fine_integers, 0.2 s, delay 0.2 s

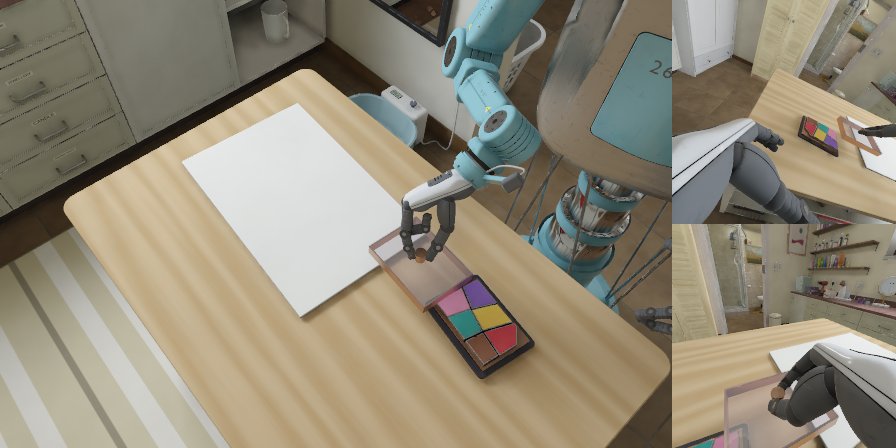R 406 -265 913, 57 19 -80, 32 -95 0, 4, tips 15 33 124, 16 59 125, 7 45 63. L 308 69 939, -21 -85 -49, -93 2 36, 96, tips 15 12 123, 21 -106 124, 4 -106 125. Base. Camera 879 -169 1667, -50 -26 -82, -46 89 0
40613,-26480,91330,-28489,-4635,-9536,399,1526,3319,12369,1566,5930,12508,687,4505,6272,30778,6950,93887,16368,-13630,5395,9600,1514,1193,12311,2122,-10562,12426,406,-10615,12531,0,0,0

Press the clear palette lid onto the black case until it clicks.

42995,-17017,90954,-28465,-4520,-9490,0,1711,4696,11903,1768,4613,12016,680,4479,6326,30777,6956,93900,16363,-13627,5400,9600,1513,1192,12311,2123,-10560,12426,406,-10613,12531,-3,-10,1
